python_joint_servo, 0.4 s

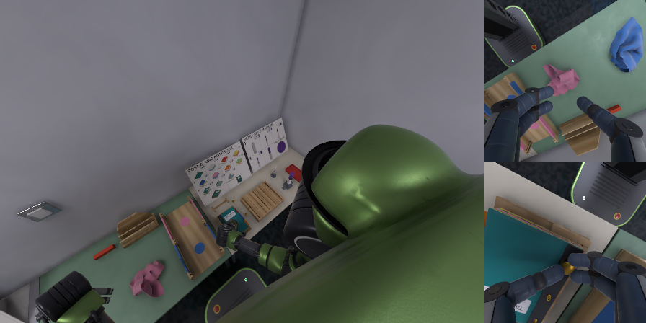R joints -24 -14 84 -43 -69 -81, 350 -179 803, 1 1 -100, -51 86 0, 5, tips 0 -10 125, 12 12 131, -12 13 131. L joints 13 -11 129 -26 -87 -143, 402 342 1085, 0 0 -100, 57 82 0, 32, tips 0 25 145, 12 -24 147, -12 -24 147. Torso joints 813. Base. Head -39 50. Camera 91 -48 1815, 50 -40 -77, -62 -78 0
right.servo_j([-0.412, -0.248, 1.459, -0.746, -1.209, -1.416])
right.gripper.move(0.005)
right.move_thumb(0.000, -0.010, 0.125)
right.move_index(0.012, 0.012, 0.131)
right.move_middle(-0.012, 0.013, 0.131)
left.servo_j([0.219, -0.188, 2.251, -0.450, -1.512, -2.501])
left.gripper.move(0.032)
left.move_thumb(0.000, 0.025, 0.145)
left.move_index(0.012, -0.024, 0.147)
left.move_middle(-0.012, -0.024, 0.147)
torso.move(0.813)
base.move(0.000, 0.000, 0.000)
head.move(-0.675, 0.873)

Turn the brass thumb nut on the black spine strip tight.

right.servo_j([-0.414, -0.176, 1.392, -0.682, -1.450, -1.152])
right.gripper.move(0.000)
right.move_thumb(0.000, -0.002, 0.123)
right.move_index(0.012, 0.000, 0.123)
right.move_middle(-0.012, -0.001, 0.121)
left.servo_j([0.219, -0.187, 2.251, -0.450, -1.513, -2.502])
